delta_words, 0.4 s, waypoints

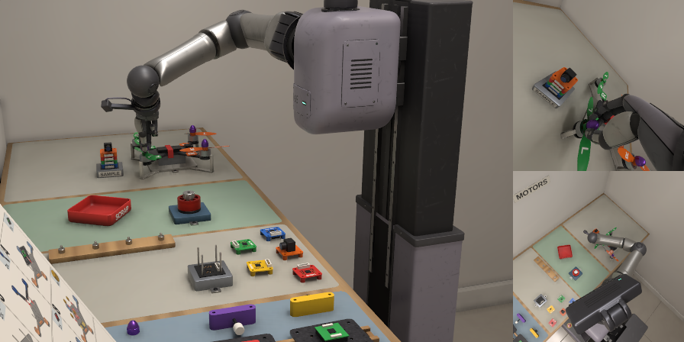R -271 446 1569, 0 100 -1, -8 1 100, 11, tips 12 28 104, 20 52 105, 5 51 105, -8 36 47. Base. Camera 523, 0 31 95, 100 1 0

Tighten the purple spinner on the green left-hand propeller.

R up 1 cw 3 close 11t502502499i500499499m500499499r500500500 B500500500
